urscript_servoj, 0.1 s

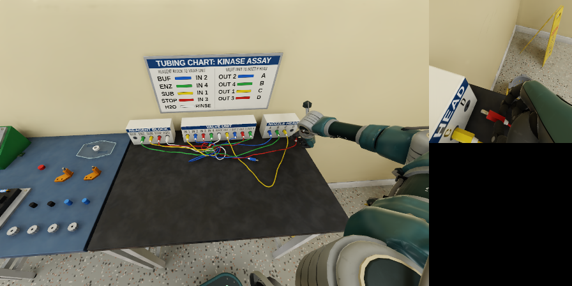R joints 90 84 -116 80 -118 53 -43, 477 -631 34, 52 10 -85, -35 -88 -32, 1, tips 18 35 107, 20 58 107, 6 45 63, -11 44 55, -22 42 50. Torso joints 728. Base. Head -24 46. Camera 126 -39 601, 63 -28 -72, -40 -91 0
servoj([1.5663, 1.4615, -2.0317, 1.3923, -2.0570, 0.9270, -0.7519])
rq_move(252)
set_thumb([0.018, 0.035, 0.107])
set_index([0.020, 0.058, 0.107])
set_middle([0.006, 0.045, 0.063])
set_ring([-0.011, 0.044, 0.055])
set_little([-0.022, 0.042, 0.050])
set_torso([0.728])
set_base([0.000, 0.000, 0.0000])
set_head([-0.4158, 0.8032])

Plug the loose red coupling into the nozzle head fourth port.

servoj([1.5665, 1.4621, -2.0312, 1.3930, -2.0581, 0.9274, -0.7512])
rq_move(255)
set_thumb([0.019, 0.044, 0.103])
set_index([0.021, 0.049, 0.102])
set_ring([-0.010, 0.044, 0.056])
set_little([-0.021, 0.043, 0.050])
set_base([0.000, 0.000, -0.0001])
